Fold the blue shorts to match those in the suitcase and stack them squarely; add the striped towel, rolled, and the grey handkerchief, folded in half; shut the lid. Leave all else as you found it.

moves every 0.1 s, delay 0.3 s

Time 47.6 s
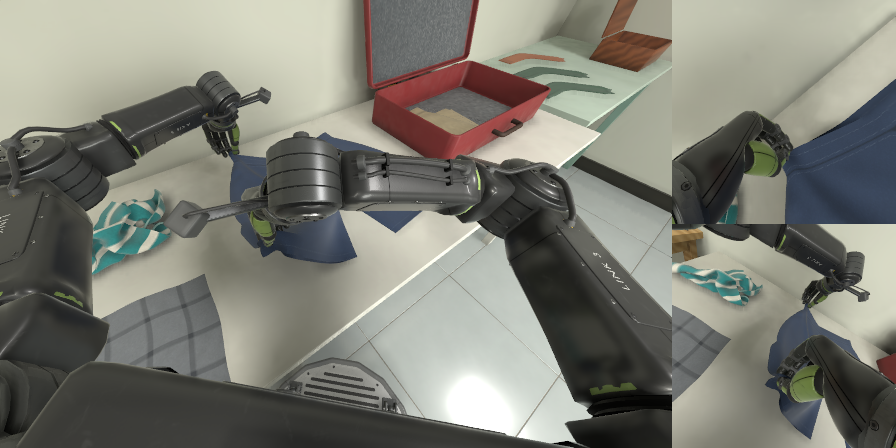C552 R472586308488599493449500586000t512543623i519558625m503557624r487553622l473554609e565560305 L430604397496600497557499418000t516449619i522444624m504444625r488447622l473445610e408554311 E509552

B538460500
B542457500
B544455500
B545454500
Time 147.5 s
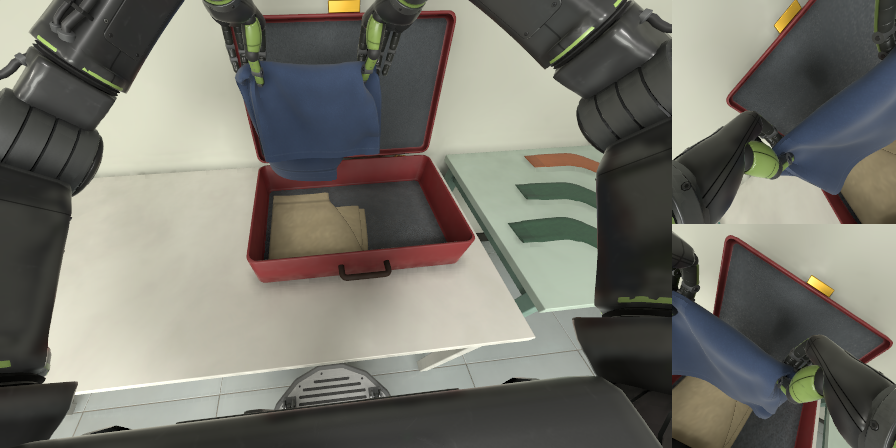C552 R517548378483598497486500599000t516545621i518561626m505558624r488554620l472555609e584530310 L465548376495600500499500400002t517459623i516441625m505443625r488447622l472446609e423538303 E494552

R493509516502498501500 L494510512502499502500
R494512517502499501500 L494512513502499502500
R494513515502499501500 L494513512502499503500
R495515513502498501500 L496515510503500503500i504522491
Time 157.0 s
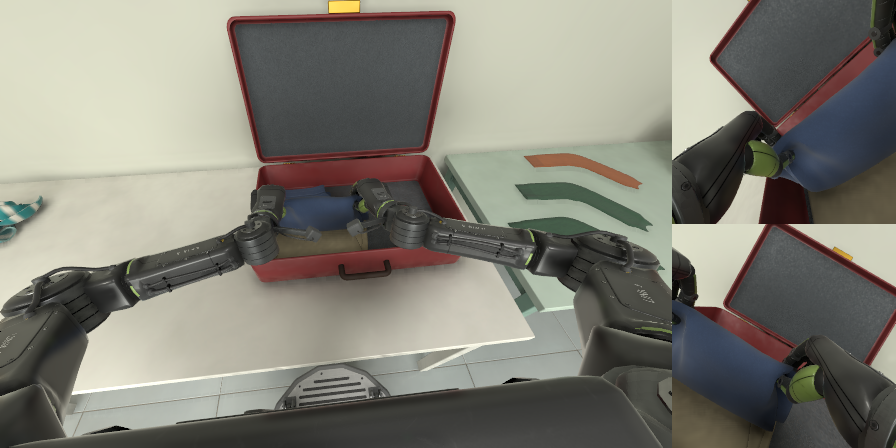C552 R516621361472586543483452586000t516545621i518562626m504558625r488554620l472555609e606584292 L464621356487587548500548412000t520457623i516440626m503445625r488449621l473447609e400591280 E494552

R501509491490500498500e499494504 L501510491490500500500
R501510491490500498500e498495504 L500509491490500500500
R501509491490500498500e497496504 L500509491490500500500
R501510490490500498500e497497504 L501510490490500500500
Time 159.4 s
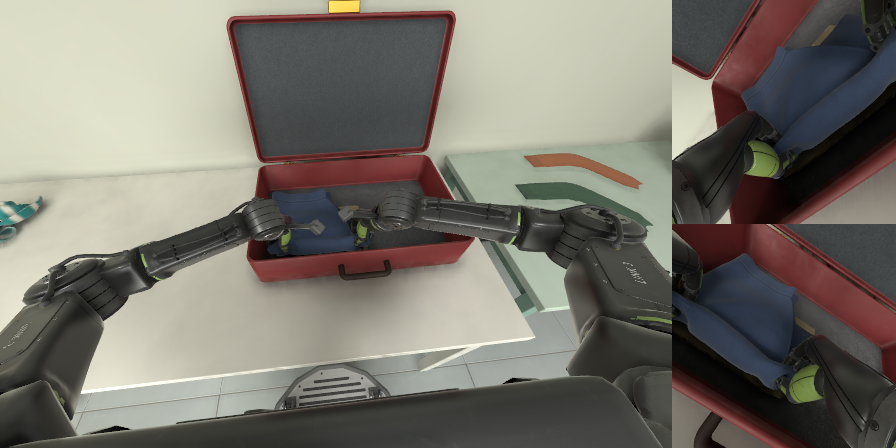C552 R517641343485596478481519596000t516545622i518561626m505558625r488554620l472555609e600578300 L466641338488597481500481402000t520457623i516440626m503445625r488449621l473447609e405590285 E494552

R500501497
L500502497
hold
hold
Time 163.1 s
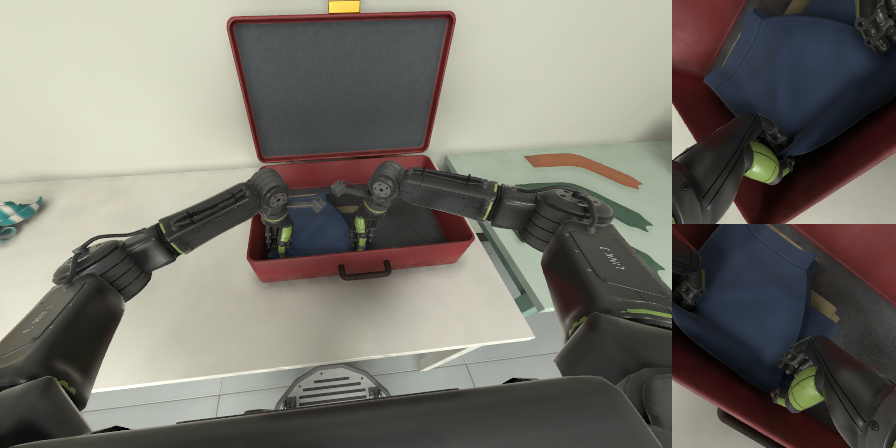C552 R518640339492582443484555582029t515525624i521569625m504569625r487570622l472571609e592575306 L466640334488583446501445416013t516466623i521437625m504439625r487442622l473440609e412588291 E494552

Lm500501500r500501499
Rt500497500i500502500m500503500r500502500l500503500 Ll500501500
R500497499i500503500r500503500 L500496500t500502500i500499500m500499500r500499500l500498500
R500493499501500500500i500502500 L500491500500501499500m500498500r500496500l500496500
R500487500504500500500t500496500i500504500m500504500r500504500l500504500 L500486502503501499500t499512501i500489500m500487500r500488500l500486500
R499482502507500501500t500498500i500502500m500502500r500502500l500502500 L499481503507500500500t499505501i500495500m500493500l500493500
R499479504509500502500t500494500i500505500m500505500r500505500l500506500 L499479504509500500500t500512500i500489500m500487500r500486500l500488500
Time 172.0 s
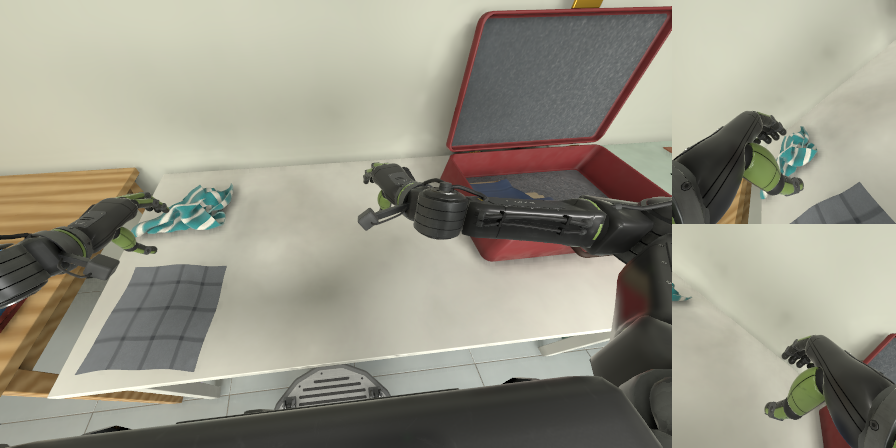C552 R525601349489590541476457587072t515503624i521591625m504590625r487591622l472592608e617566294 L407601326503591542493542410072t515497625i521410625m504410626r487409622l472407608e372546220 E494552

B500546499
B500543500
B500539500
B500534500
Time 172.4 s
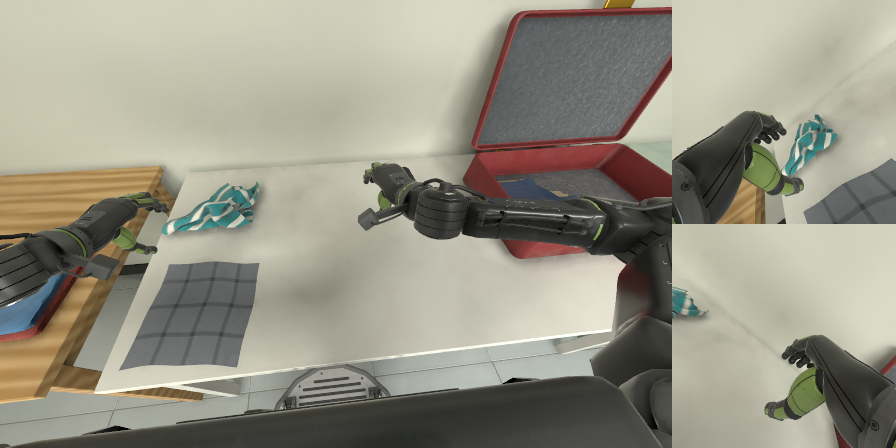C552 R525601349489590541476457587072t515503624i521591625m504590625r487591622l472592608e614566293 L407601326503591542493542410072t515497625i521410625m504410626r487409622l472407608e369547219 E494552

B500531500
B500527500
B500522500
B500518500
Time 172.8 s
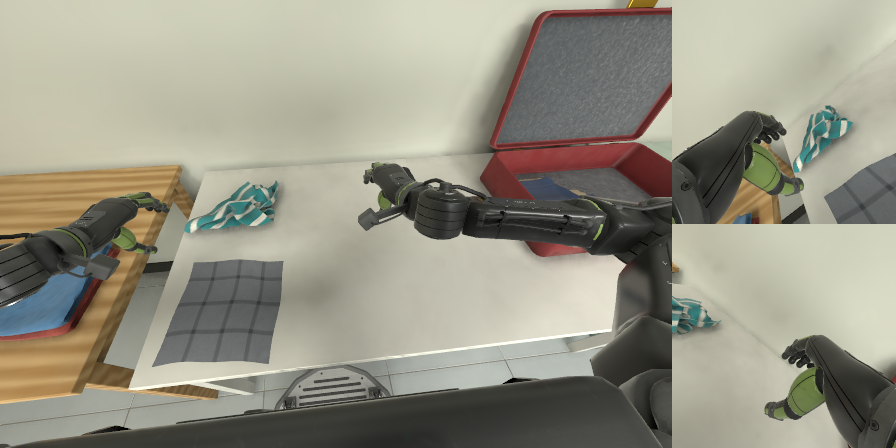C552 R526601349489590541476457587072t515503624i521591625m504590625r487591622l472592608e616566293 L407601326503591542493542410072t515497625i521410625m504410626r487409622l472407608e371547220 E494552

B500514500
B500509500
B500505500
hold
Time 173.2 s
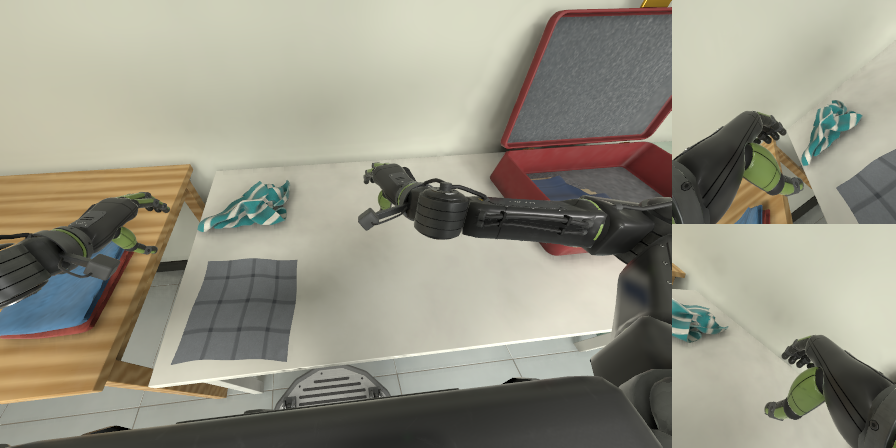C552 R526601349489590541476457587072t515503624i521591625m504590625r487591622l472592608e614566293 L407601326503591542493542410072t515497625i521410625m504410626r487409622l472407608e369547219 E494552

hold
hold
hold
L500499499
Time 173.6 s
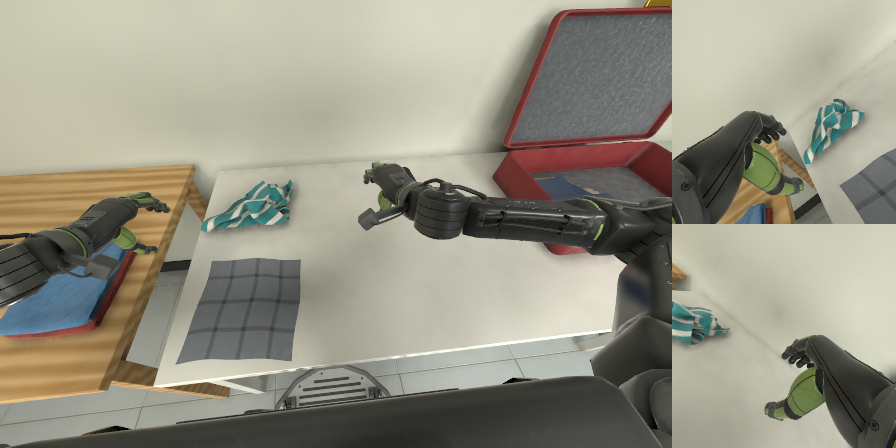C552 R525601349489590541476457587072t515503624i521591625m504590625r487591622l472592608e614566293 L407601326503591542493542410072t515497625i521410625m504410626r487409622l472407608e369547219 E494552

E510496
E534487
E562476
E580470
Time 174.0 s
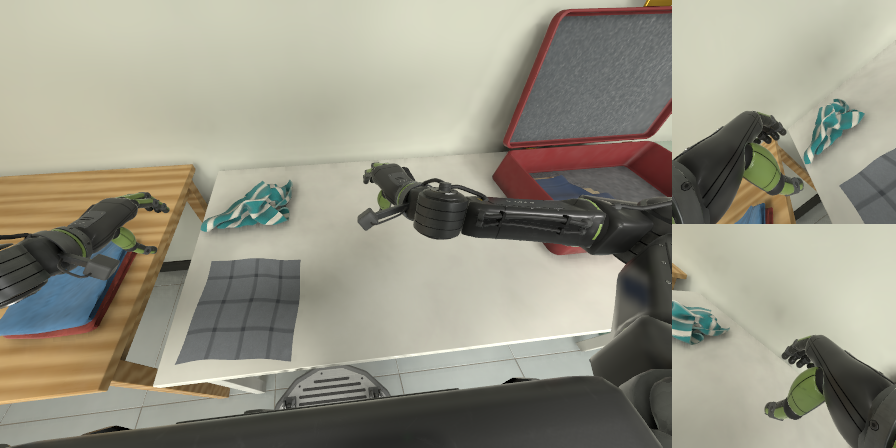C552 R525601349489590541476457587072t515503624i521591625m504590625r487591622l472592608e613566293 L407601326503591542493542410072t515497625i521410625m504410626r487409622l472407608e369546219 E495552

E578471
E554480
hold
hold
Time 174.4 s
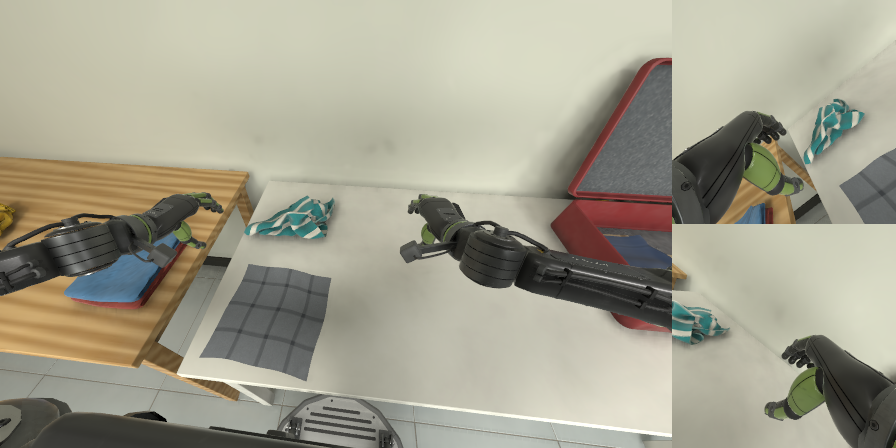C546 R559603336501590543503457590072t515503624i521591625m504590625r487591622l472592608e627569257 L439603348515591539467542416072t515497625i521410625m504410626r487409622l472407608e371549257 E512545

hold
hold
hold
hold
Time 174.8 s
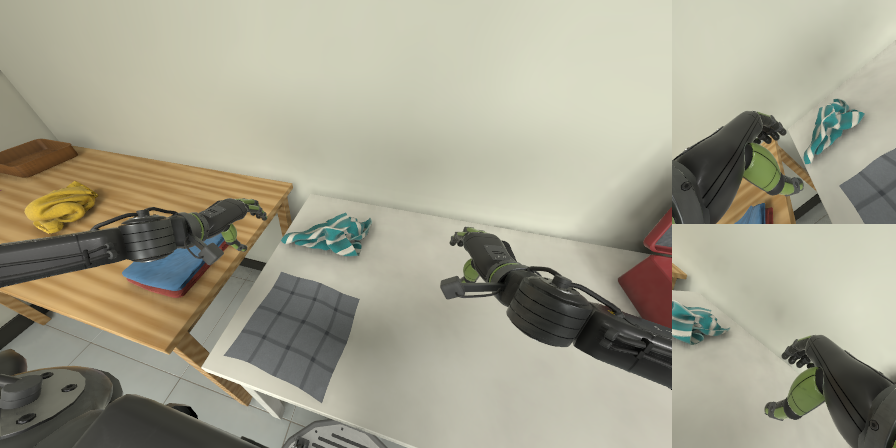C543 R569604329506590542512457590072t515503624i521591625m504590625r487591622l472592608e629569244 L451604353519591537459542419072t515497625i521410625m504410626r487409622l472407608e375550270 E517543

L503501507499499500500t500501500i500499500m500499500r500499500
L505504516498497501500t500502500i500498500m500498500l500499500
L507508526496495502500r500499500
L509511534495493502500m500498500r500498500l500498499
L510514536494493503500t500501500i500499500l500498499
L510517534494493503500t500502500i500498500m500498500r500498500l500497499
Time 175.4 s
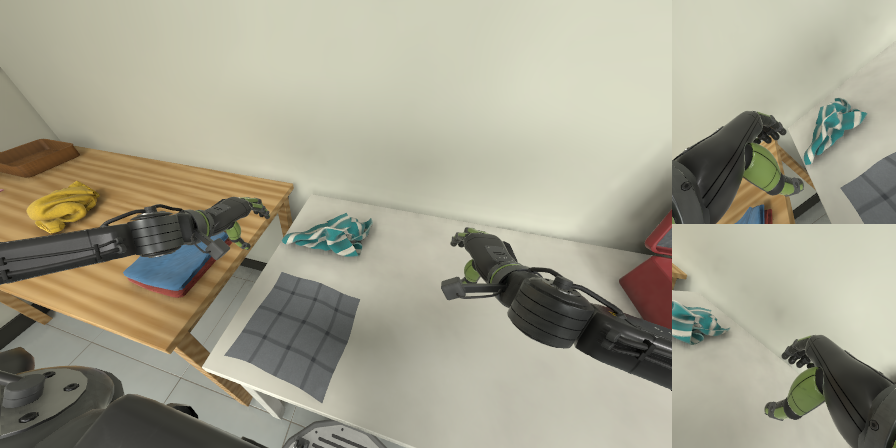C543 R569604329506590542512457590072t515503624i521591625m504590625r487591622l472592608e629569244 L452605358517592536461540417074t515498625i521408625m504409626r487408622l472407608e377556277 E517543

L509519532494492503500
L509521530494492503500t500502500r500498500
L508523529494493503500i500499500
L507526527493493502500t500501500i500498500m500498500l500498499
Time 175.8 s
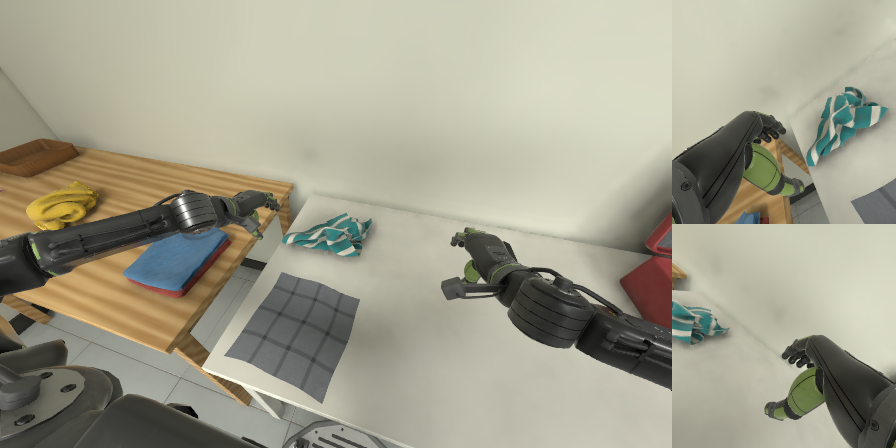C543 R569604329506591542512457590072t515503624i521591625m504590625r487591622l472592608e629569244 L455612372511595529468531411077t515499625i521407626m504407626r487406622l473407608e383566288 E517543

L507529525492493502500
L506530522492494502500t500501500r500499500
L504525516494495502500
L502517510496497502500
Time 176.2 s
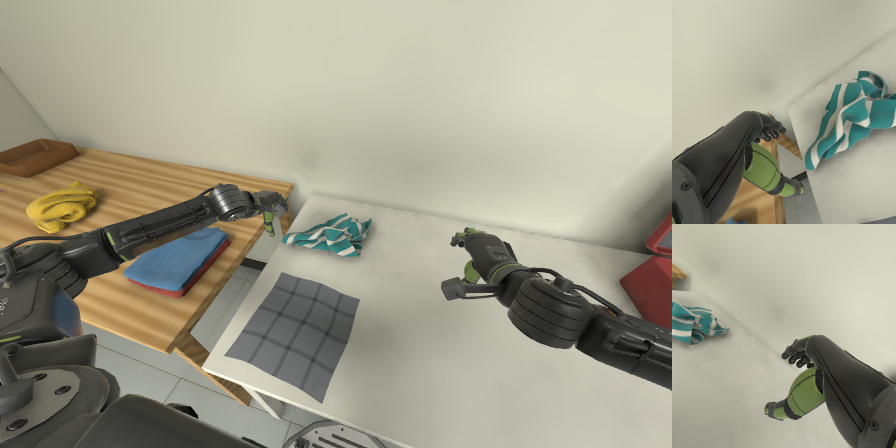C543 R569604329506590542512457590072t515503624i521591625m504590625r487591622l472592608e629569244 L458623384505598519477520405081t515501625i521405626m504406626r487405622l473404607e394577300 E517543

L501508504
L501502500500499500500
L500499499
hold
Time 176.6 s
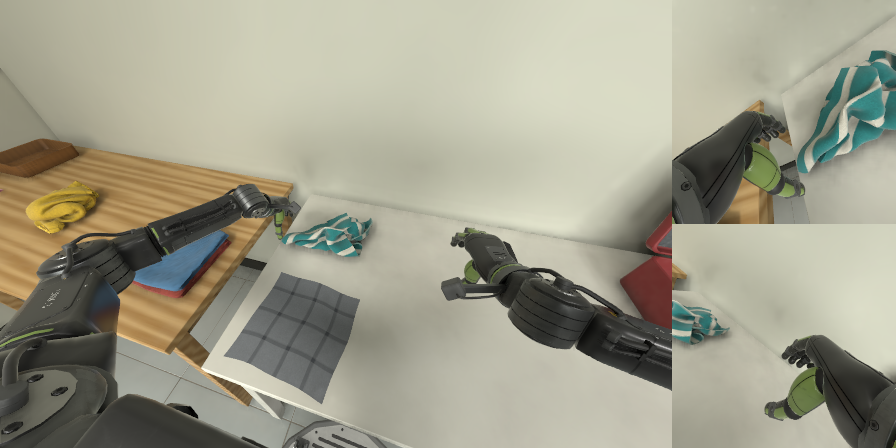C544 R569604329506590542512457590072t515503624i521591625m504590625r487591622l472592608e629569244 L460635392501600508484508402083t515502625i521404626m504404626r487404622l473405607e404583307 E517543

hold
hold
hold
L499498499e500496502
hold
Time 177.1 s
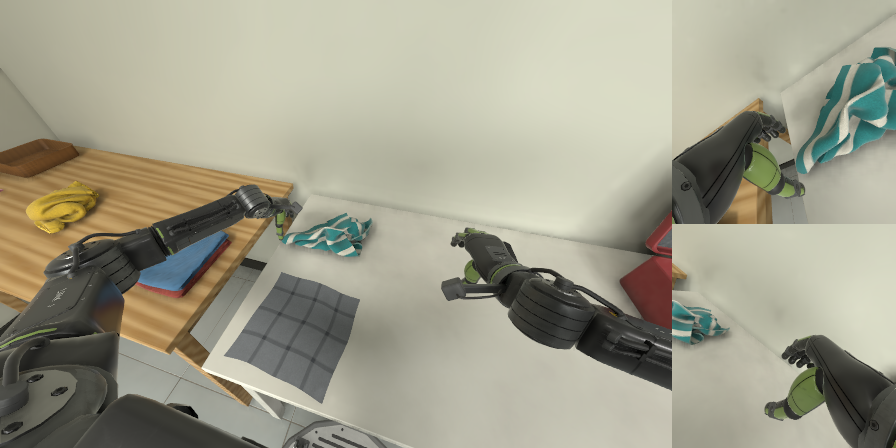C544 R569604329506590542512457590072t515503624i521591625m504590625r487591622l472592608e629569244 L460635392501600508484509402083t515502625i521404626m504404626r487404622l473405607e404583307 E517543

hold
L500499499
hold
L500502500
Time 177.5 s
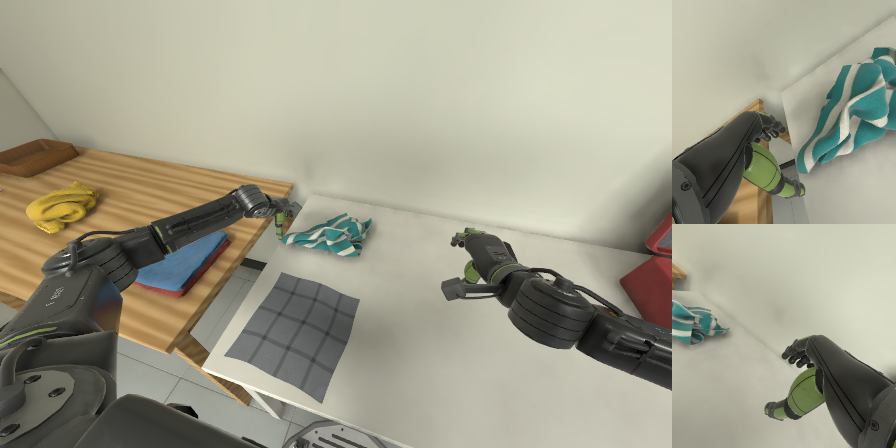C544 R569604329506590542512457590072t515503624i521591625m504590625r487591622l472592608e629569244 L460635392501600509484509402083t515502625i521404626m504404626r487404622l473405607e404582307 E517543

L501507501499501500500
L501515501498502501500
L500522502497503501500
L500526503496503501500t500498500i500501500l499499500
L500527503496503501500t500492501i500504501m500502500
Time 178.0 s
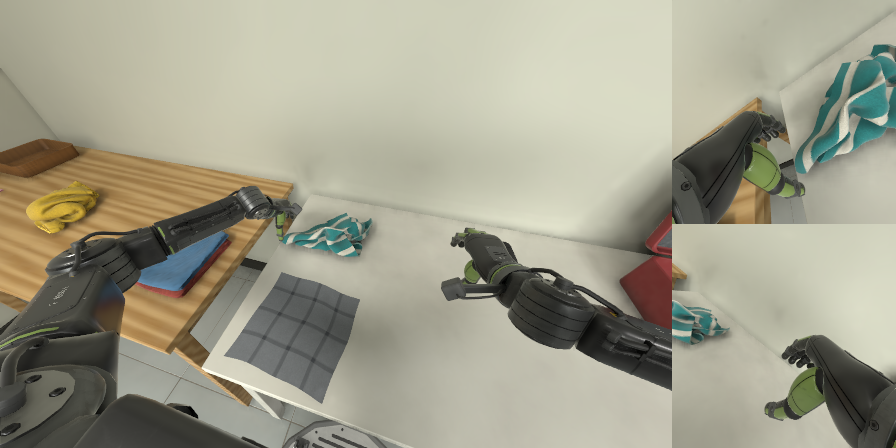C544 R569604329506590542512457590072t515503624i521591625m504590625r487591622l472592608e629569244 L460639393501600507483507402083t515502625i521404626m504404626r487404622l473405607e405583308 E517543

L500524501497503501500t500498500i500501500m500501500r500501500
L500517500t500502500
L500509500500501500500t500504499
L500504499
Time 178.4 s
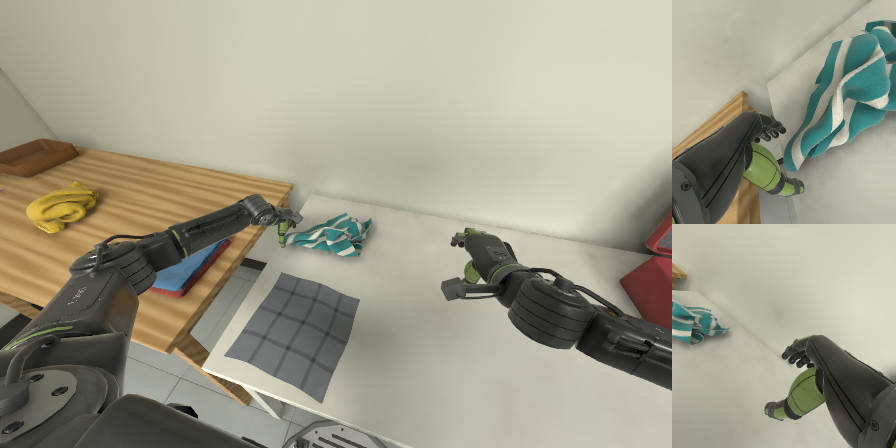C544 R569604329506590542512457590072t515503624i521591625m504590625r487591622l472592608e629569244 L460651394500600501478501402076t515498625i521407626m504405626r487404622l472404607e410587309 E517543

hold
hold
L500498499
Lt500495501i500501500m500501500r500504500l501503501
